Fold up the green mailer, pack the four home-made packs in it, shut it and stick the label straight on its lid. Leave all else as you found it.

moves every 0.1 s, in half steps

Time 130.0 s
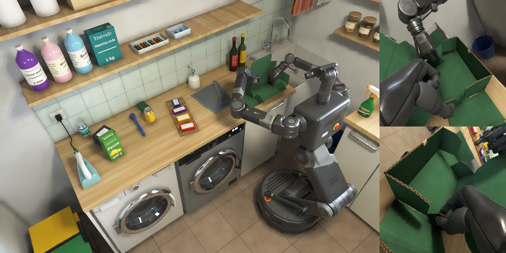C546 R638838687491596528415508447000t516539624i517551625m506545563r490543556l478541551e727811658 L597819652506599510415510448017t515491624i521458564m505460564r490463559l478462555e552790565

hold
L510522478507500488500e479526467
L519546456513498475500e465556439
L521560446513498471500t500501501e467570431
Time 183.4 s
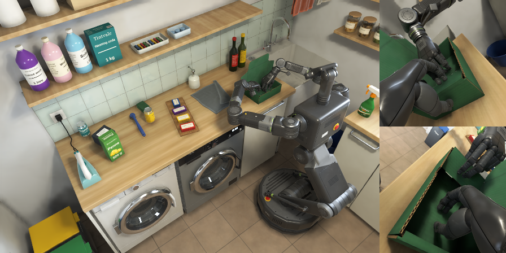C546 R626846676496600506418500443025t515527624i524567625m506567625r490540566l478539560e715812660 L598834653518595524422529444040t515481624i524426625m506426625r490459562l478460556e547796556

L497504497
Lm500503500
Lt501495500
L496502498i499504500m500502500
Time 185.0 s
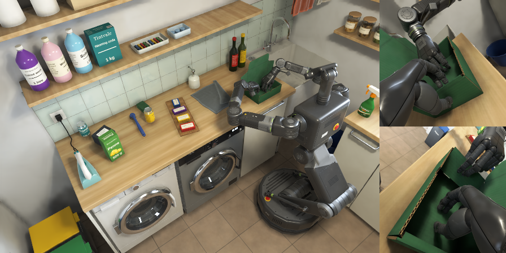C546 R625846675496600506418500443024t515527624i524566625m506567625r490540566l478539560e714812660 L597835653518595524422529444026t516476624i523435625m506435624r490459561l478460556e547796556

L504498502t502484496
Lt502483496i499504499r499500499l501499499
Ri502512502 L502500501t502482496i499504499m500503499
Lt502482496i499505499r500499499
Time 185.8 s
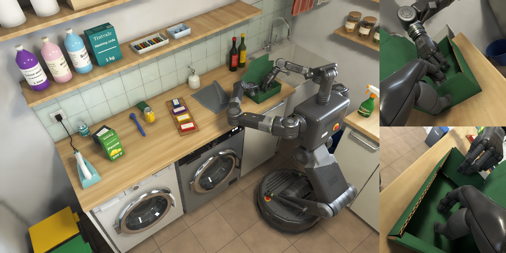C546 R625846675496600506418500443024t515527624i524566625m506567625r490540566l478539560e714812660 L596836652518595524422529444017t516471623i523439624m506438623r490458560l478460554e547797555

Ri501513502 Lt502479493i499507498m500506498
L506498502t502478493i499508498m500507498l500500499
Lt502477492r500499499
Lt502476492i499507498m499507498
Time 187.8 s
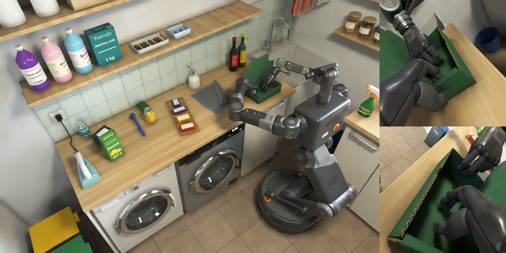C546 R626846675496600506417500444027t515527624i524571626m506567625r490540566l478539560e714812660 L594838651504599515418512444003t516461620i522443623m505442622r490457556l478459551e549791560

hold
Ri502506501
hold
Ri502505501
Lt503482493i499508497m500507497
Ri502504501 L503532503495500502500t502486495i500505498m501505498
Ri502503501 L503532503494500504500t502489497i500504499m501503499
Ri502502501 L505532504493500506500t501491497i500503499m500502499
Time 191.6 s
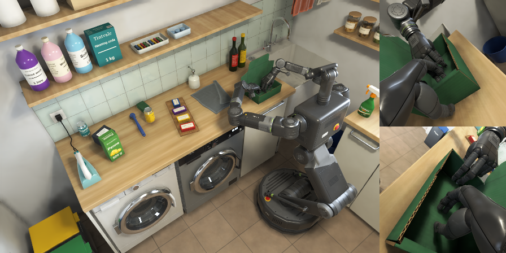C546 R625846675495600506418500443025t515527624i524567625m506567625r490540566l478539560e714812660 L597840654517595525420528448059t515493624i524419625m506419625r490460558l478460555e549799558

Ri500494499 L505524504503502488500t500498501r500500515l501501504
Lr500499515l501501503
Lr500497513l501500502
Ri500499500 Lt500499500r499498513
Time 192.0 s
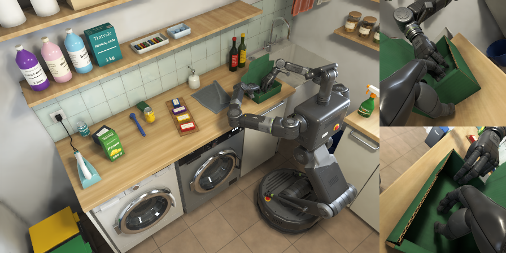C546 R625846674496600506418500443022t515528624i524563625m506567625r490540566l478539560e714812660 L597839654519594528421532448056t515489625i524418625m506418625r490461563l479461559e548801557

Rt500499501i500500501 Lr499497513
Lr499497513
Ri500502501 Lr500497513
Rt500499500 L507532503493504495500
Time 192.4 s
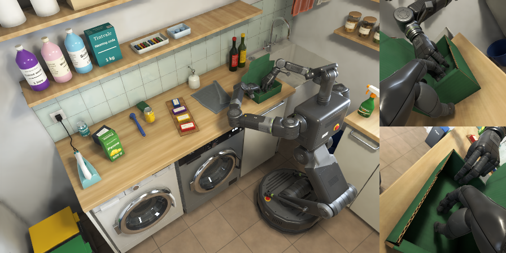C546 R625846674496600507418501443022t515527625i523562625m506567625r490540566l478539560e714812660 L597839654520594528421532448056t515489625i524418625m506418625r490460565l479461560e548801557

Ri501504500 L507532503494504493500
Ri501505501 L509534504496504494500
Ri501505501 L509536504496502494500
Rt500498500i501506501 L509538504497502492500r500498512
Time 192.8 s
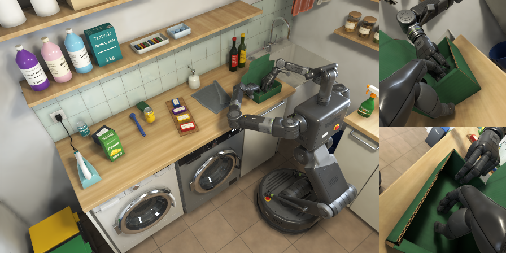C546 R625846675497600507418501443022t515528624i524563624m506567625r490540566l478539560e714812660 L597839654523592531422536449056t515489625i524418625m506418625r490460565l479461560e548802556

Rt500498501i501506502 L509538504495504491500
Rt500497501i501507502
hold
Ri501508502 Lr499499512
Rt500496501i501509502
hold
Ri501510502
Ri501511502
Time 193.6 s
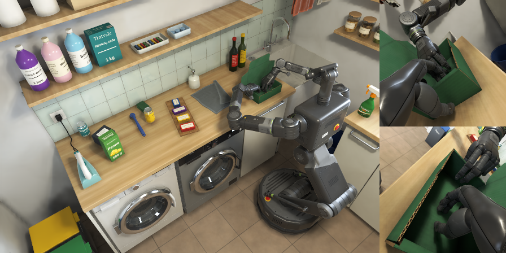C546 R626846675497600507418501443022t515528624i523564625m506567625r490540566l478539560e714812660 L597839654525592532422538450056t515489625i524418625m506418625r490460565l479461560e548804555

Rt500495500 L507540503491504500500
Ri501512502 L506540502488504503500r500499512
Rt500495500 L506540502484504506500
Rt501497501i501512503 L504542502483502508500
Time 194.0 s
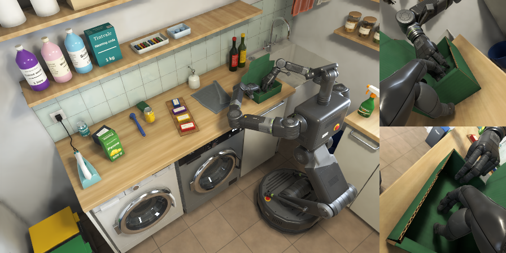C546 R626846675497600507418501443026t515525624i523565625m506567625r490540566l478539560e714812660 L597839654522593530421535450056t515489625i524418625m506418625r490460565l479461560e548802556

L504542502483502508500
Rt501499501i502512503 L502542501483502510500
Rt501500500i502513502 L503542499483502510500r500499512
Rt500501500 L501544498483502510500
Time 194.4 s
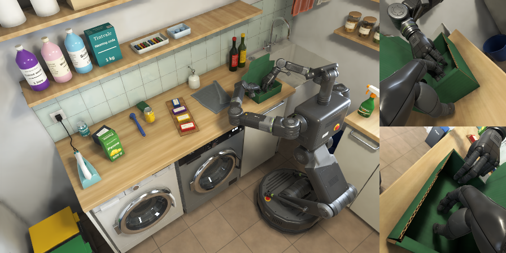C546 R626846675496600507418501443027t516524625i523565625m506567625r490540566l478539560e714812660 L597839654514596525419525448056t515489625i524418625m506418625r490461565l479461560e549798558

L501544498484502506500
Rt500502500i502513502 L501544498486502503500r499499512
hold
Rt499502499i502513502
hold
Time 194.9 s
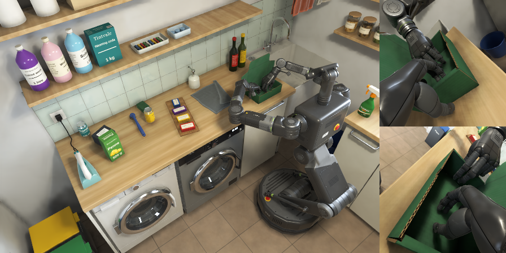C546 R626846675496600507418501443027t516525625i524566625m506567625r490540566l478539560e714812660 L596839654510597522418520447056t515489625i524418625m506418625r490461565l479461560e549796559

Rt499502499
hold
Ri501514502
L500542500485500504500
L501542498480500511500e512484523
L501542498478500515500
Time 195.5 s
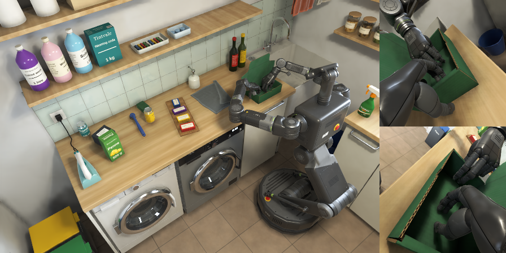C546 R626846675496600506418501443024t515527624i523566625m506567625r490540566l478539560e714812660 L596839653505598519417515446056t515489625i524418625m506418625r490461565l479461560e550793561

L501540498478500515500r500498512
L501540498479500513500
L501538498480500511500
Ri502515501 L501538498482500512500r500497512
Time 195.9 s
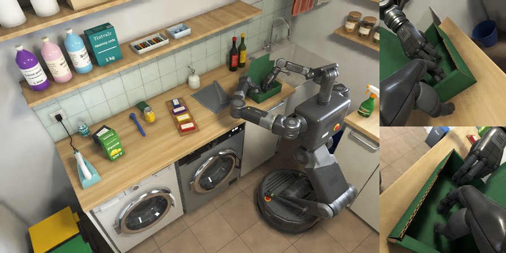C546 R626846675496600506418501443024t515527624i523566625m506567625r490540566l478539560e714812660 L595839653495599512418503444056t515489625i524418625m506418625r490462565l479461560e552788564

L501538498482500512500
Ri502515502 L499538497483500508500r499496512
hold
Rt500499501
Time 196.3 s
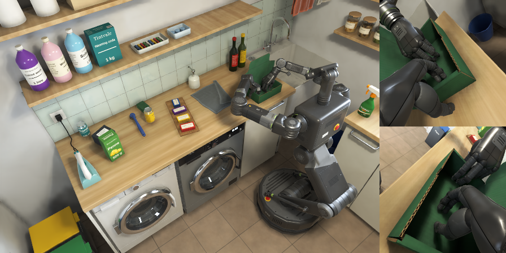C546 R626846675496600506418501443025t515527624i524567625m506567625r490540566l478539560e715812660 L595839653489599507418495443056t515489625i524418625m506418625r490462564l479461560e553785566

Lr499495512
hold
Lr499495513
hold
L499526497
L499504497493502495500r500495513
Rt501500499 L499480497495502491500
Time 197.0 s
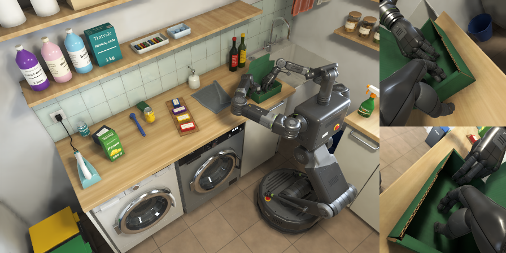C546 R626846675496600506418501443025t515527625i524568625m506567625r490540566l478539560e715812660 L595839653489599507418495443056t515489625i524418625m506418625r490460569l479461560e553785566

Ri502513503 L499456497498502490500r499496509e498484495
L498432499502502490500r499498501e497474492
L497414497507502490500r500502494e496468489
Rt500500501i500512502 L495430496506502492500r501503492e496478489
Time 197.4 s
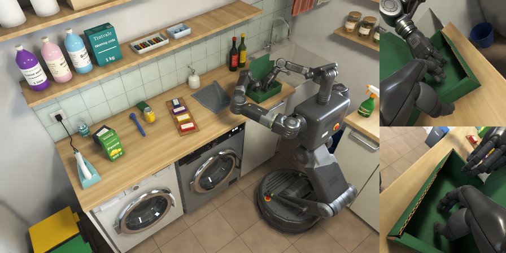C546 R626846676496600506418500443025t516527624i525568626m506567625r490540566l478539560e715812660 L596827653496600508417501444056t515489625i524418625m506418625r489456575l479461560e552781564

L496460498e498492495
Ri500512501 Lr500501497e500502500
Lr500500498
Lr500500498
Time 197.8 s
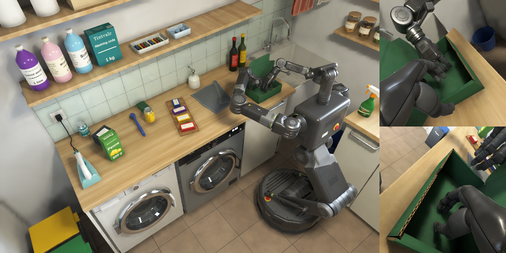C546 R626846675496600506418500443025t515527625i524567626m506567625r490540566l478539560e715812660 L595822653498600510417503444056t515489625i524418625m506418625r490459569l479461560e552780564

Ri500512501
Lr500501499
L496502498r500501499
hold
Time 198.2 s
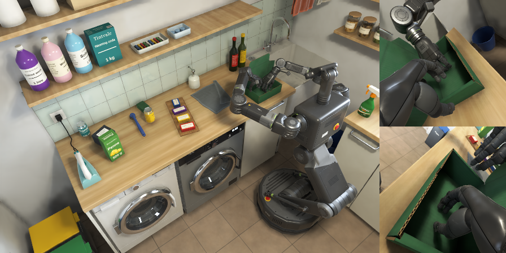C546 R626846675496600506418500443027t516527625i524571626m506567625r490540566l478539560e714812660 L595822652498600509417503444056t515489625i524418625m506418625r490460567l479461560e552780564

Rt499500499i500508501 L496502498
Ri500506501
Ri500505501 L499500497
Ri500504501
R503512499i500503501 L496498494500498500500
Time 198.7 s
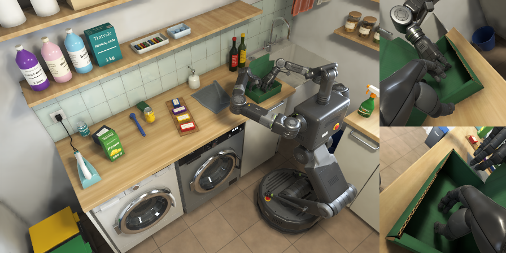C546 R625846675496600506418500443027t515527624i524571626m506567625r490540566l478539560e714812660 L595823652498600509417503444056t515489625i524418625m506418625r490460567l479461560e552780563

R503482499t500500501i500502502 L483488475499486497500
R503446499 L465476454499474497500
R500414496i500497500 L452472435499464497500
R502404494i500494498 L449474426499462497500e465468411
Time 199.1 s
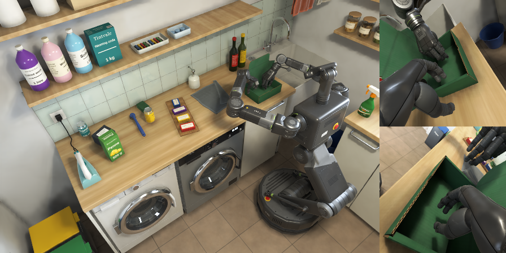C546 R626835676497600506418501443027t515527625i524571627m506567625r490540566l478539560e714808661 L588819643498600508429504430056t515489625i524418625m506418625r490460567l479461560e546777553

R511410496502504501500i500494498 L448478425497460497500
R522422499500512500500 L448478429496460498500
R543440501498520499500 L450480430496460498500
R560452502498528499500 L450478430496460498500
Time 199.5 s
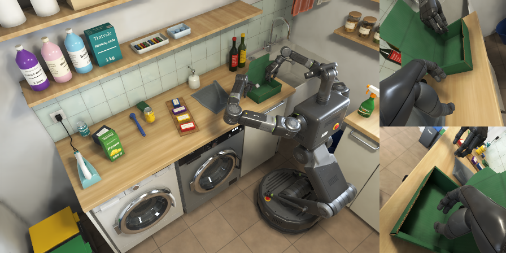C546 R631821675498600506413501451025t515527625i524567625m506567625r490540566l478539560e717801662 L577815629497600506451504413056t515489625i524418625m506418625r490460567l479461560e541772535

R572462501497534501500 L450478430497462497500
R578464501497538501500e585486489 L448478429497462497500
R580468502496538500500e585482485 L448480429496460498500e498494419
R580468502496538500500 L448480429496460498500e503496423
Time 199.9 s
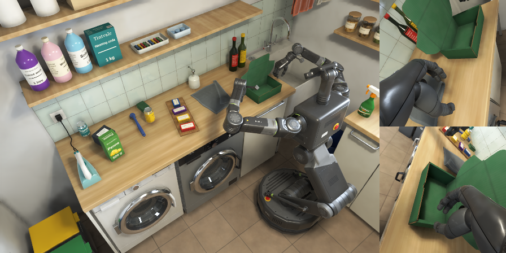C546 R647814676499600505403500476025t515527625i524567625m506567625r490540566l478539560e734798659 L566811615498600503477503403056t515489625i524418625m506418625r490460567l479461560e540772517

R578468501496538500500 L450478430498462499500e506500422
R578468501496538498500 L450480430498462499500
R578468501496538498500 L448478429496460498500
R580466502497538501500 L446478429497460497500
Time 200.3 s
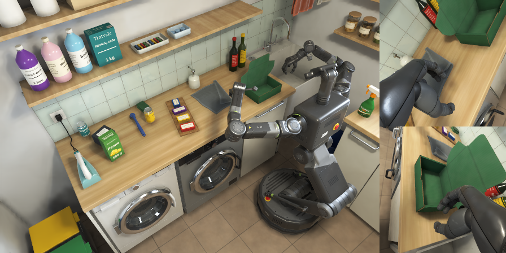C546 R663807676500600503400500503025t515527625i524567625m506567625r490540566l478539560e749795654 L556806601499600502505502400056t515489625i524418625m506418625r490460567l479461560e541773502

R578466501497538501500 L448478429497460497500
R578468501496536500500 L452480435496464498500
R580468502496538498500 L468486458498476499500
R574470501496536498500
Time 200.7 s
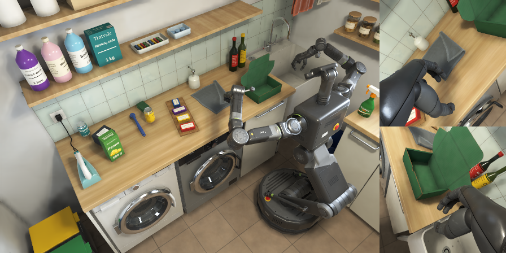C546 R679801676500600501404500529025t515527625i524567625m506567625r490540566l478539560e762791645 L548803590500600501525501403056t515489625i524418625m506418625r490460567l479461560e543777492

R547480503498522499500
R519492502 L499500502497500501500
R502500501500500500500
R497500501
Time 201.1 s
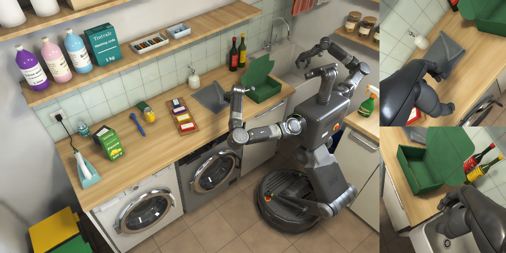C546 R683799677500600500406500535025t515527625i524567625m506567625r490540566l478539560e767790642 L548803590500600500525500403056t515489625i524418625m506418625r490460567l479461560e543777492

hold
hold
hold
L502498501
R499498502
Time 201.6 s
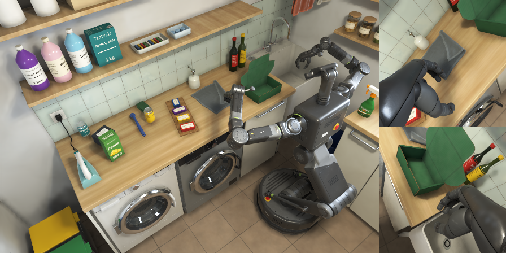C546 R683799677500600500406500535025t515527625i524567625m506567625r490540566l478539560e766790642 L548803590500600500525500403056t515489625i524418625m506418625r490460567l479461560e543777492

L502498501
hold
hold
hold
B501503500
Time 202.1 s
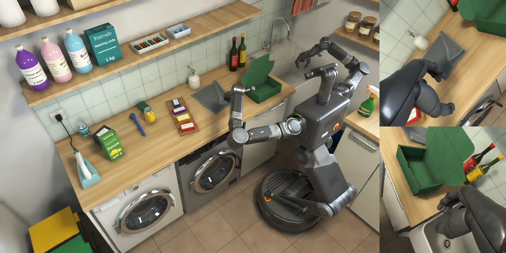C546 R683799677500600500406500535025t515527625i524567625m506567625r490540566l478539560e766790642 L548803590500600500525500403056t515489625i524418625m506418625r490460567l479461560e543777492

B503510500
B506521500
B509533500
B512543500
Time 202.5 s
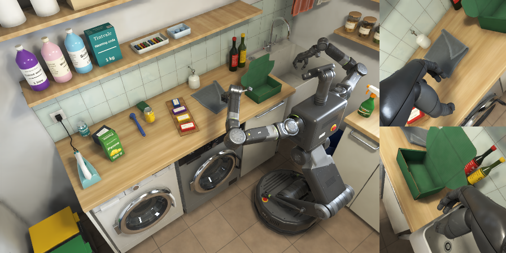C546 R676800675499600500406499535025t515527625i524567625m506567625r490540566l478539560e758790640 L541803588499600500525500403056t515489625i524418625m506418625r490460567l479461560e535777489

L491502496 B514551500
B516557501
B517561501
B517563500
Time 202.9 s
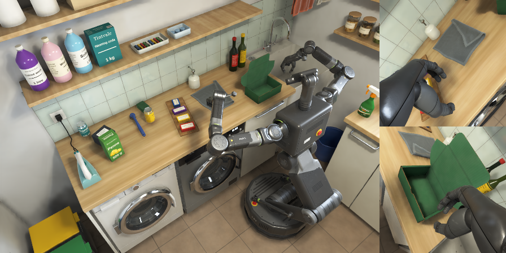C546 R651799666500600500406500535025t515527625i524567625m506567625r490540566l478539560e735790632 L516803579500600500525500403056t515489625i524418625m506418625r490460567l479461560e512777481

B517563500
B517561500
B516556500
B514550500
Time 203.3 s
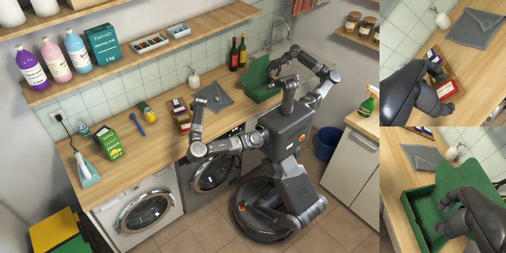C546 R628799658500600500406500535025t515527625i524567625m506567625r490540566l478539560e709790623 L493803572500600500525500403056t515489625i524418625m506418625r490460567l479461560e486777473

B511542501
B508532501
B506521500
B503509499
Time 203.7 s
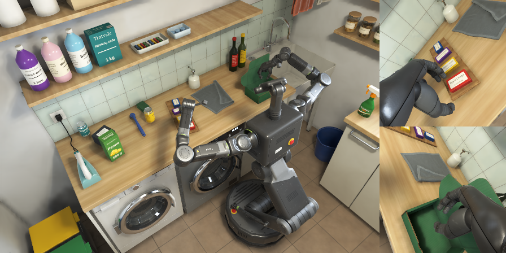C546 R610799652500600500406500534025t515527625i524567625m506567625r490540566l478539560e695790618 L476803565500600500526500403056t515489625i524418625m506418625r490460567l479461560e472776468

B501502495
B500499486
B500499473
B500500460
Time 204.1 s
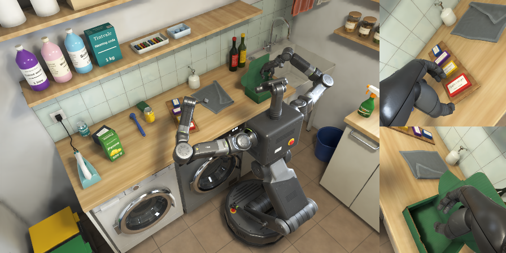C546 R615800652500600500407500537025t515527625i524567625m506567625r490540566l478539560e698790614 L478803569500600500523500403056t515489625i524418625m506418625r490460567l479461560e469777473

B500501449
B500501441
B500500434
B500500428
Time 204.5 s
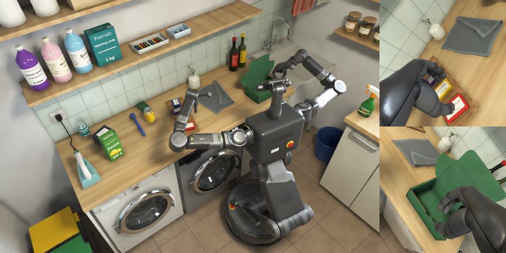C546 R638799647500600500416500554025t515527625i524567625m506567625r490540566l478539560e713790596 L488803590500600500504500400056t515489625i524418625m506418625r490460567l479461560e463777495

B500500424
B500500421
B500500423
B500500426
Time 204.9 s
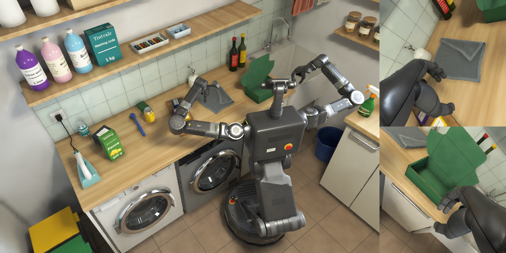C546 R667799634500600500430500572025t515527625i524567625m506567625r490540566l478539560e727790567 L508803614500600500481500402056t515489625i524418625m506418625r490460567l479461560e461777527

B500500430
B500500435
B500500443
B500500455
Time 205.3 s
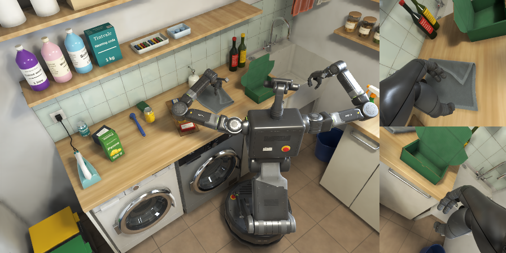C546 R688799619500600500445500584025t515527625i524567625m506567625r490540566l478539560e734790541 L528803629500600500463500407056t515489625i524418625m506418625r490460567l479461560e465776553

B500500465
B500500477
B500500489
hold
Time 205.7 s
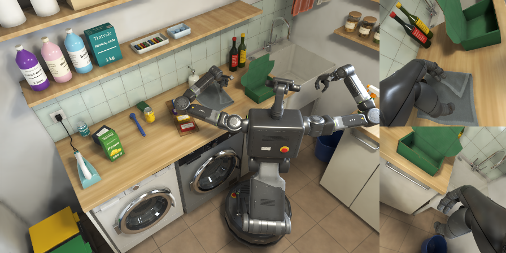C546 R695799611500600500452500588025t515527625i524567625m506567625r490540566l478539560e736790530 L537803634500600500456500410056t515489625i524418625m506418625r490460567l479461560e468776563

hold
Li500499500 B500500500
Lt500504500i499494501m500497500r500501502
Lt500512501i498489502m499490501r500502517l501502510
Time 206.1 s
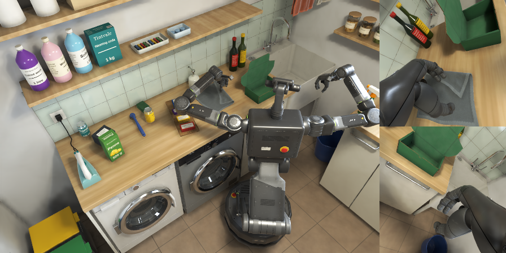C546 R695799612500600500452500588025t515527625i524567625m506567625r490540566l478539560e736790531 L536803634500600500456500410058t515490625i524416626m506417625r490460567l479461560e468777563

Lt500519500i498482500m498482501r498480546l500495533
Lt500518498i498483498m498480500r496445551l495466547
Lr497441534l493436531
Lr500459509l495447510
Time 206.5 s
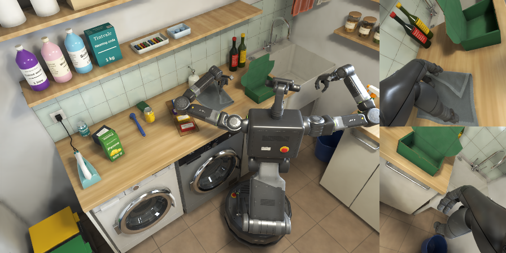C546 R695799611500600500452500588025t515527625i524567625m506567625r490540566l478539560e736790531 L536803634500600500456500410096t515510624i521396625m504396626r487415623l475428609e468777563

Lr501479498l498472495
Ll499489495
Lr500494499
hold
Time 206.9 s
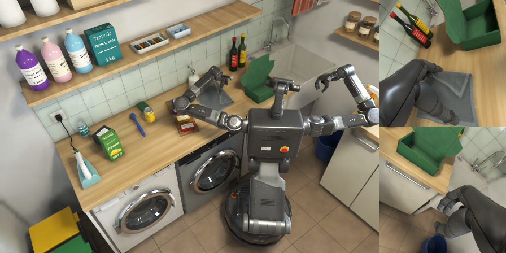C546 R695799611500600500452500588025t515527625i524567625m506567625r490540566l478539560e736790531 L536803634500600500456500410096t515512623i521396625m504394626r488394622l473398603e468777563

L492500494500498500500t500493502i500504501m500503500r500504500l500504502
L460502472500488500500t500487502i500509501m500508500r500510500l500509505
L427506447500478500500t500486501i500511500m500511500r500511500
L409508432500472500500i500508499m500511500r500510500l500506503
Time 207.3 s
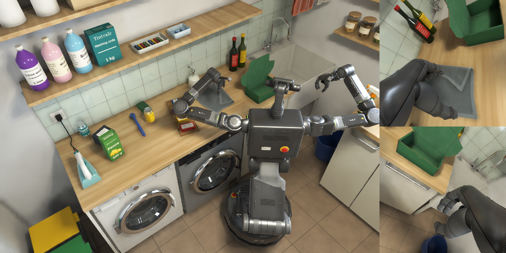C546 R695799612500600500452500588025t515527625i524567625m506567625r490540566l478539560e736790531 L529804629500600500463500407081t515500625i521406626m504402626r488403622l472404607e465781556

L408508430500470500500t500499499i500501499m500504499r500505500l500502501
L408508432500470500500t500499500i500502500m500504500r500504500l500502501
L409510434500470500500t500496500i500503500m500501500
L409510434497470501500t500490500i500506500m500502500r500501500
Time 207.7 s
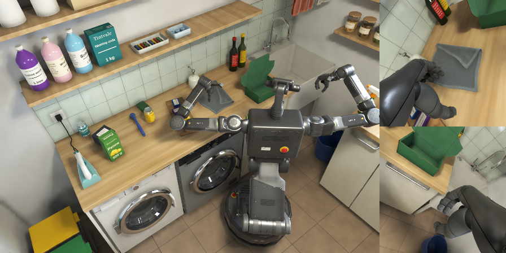C546 R695799611500600500452500588025t515527625i524567625m506567625r490540566l478539560e735790531 L511806615500600501483501401072t515496625i521410625m504408625r488409622l472407608e462793537

L411508433497472501500t500498500i500501500e507562424
L410508435499472502500t500504500i500498500m500501500e512564427
L410510435500472500500e519562432
L409510434498472499500e521554431
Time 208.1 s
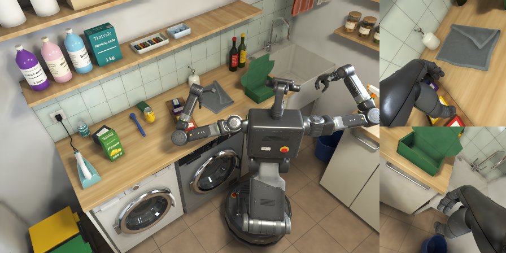C546 R695799611500600500452500588025t515527625i524567625m506567625r490540566l478539560e736790530 L492808602500600501503501400071t515496625i521410625m504409625r488409622l472407608e464806522

L409508434498470499500e524548439
L410508435499470502500e526530431
L418508443499474502500e524516434
L448506464497484501500
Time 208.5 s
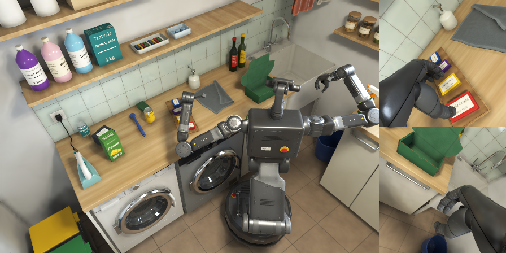C546 R695799611500600500452500588025t515527625i524567625m506567625r490540566l478539560e736790530 L474810589501600501523501403072t515497625i521410625m504409625r488409622l472407608e469813508

L481500488
hold
hold
hold
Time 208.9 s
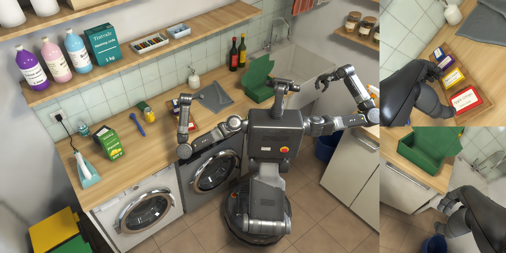C546 R695799611500600500452500588025t515527625i524567625m506567625r490540566l478539560e735790531 L472810587500600500526500403072t515497625i521410625m504409625r488409622l472407608e469813506

hold
L501500503
L502500505
hold
